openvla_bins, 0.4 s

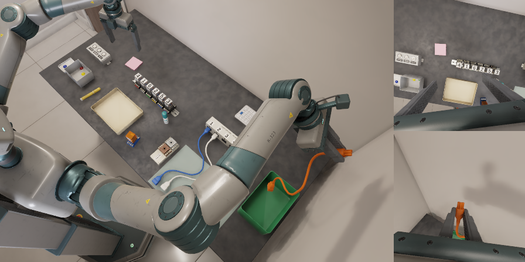R 382 60 686, 69 53 49, -36 84 -40, 21. L -328 -401 1171, 1 43 90, 91 36 -19, 128. Base. Camera 1202, -1 -43 -90

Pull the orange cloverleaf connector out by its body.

140 131 126 126 136 135 0 128 128 128 128 128 128 255 128 128 128
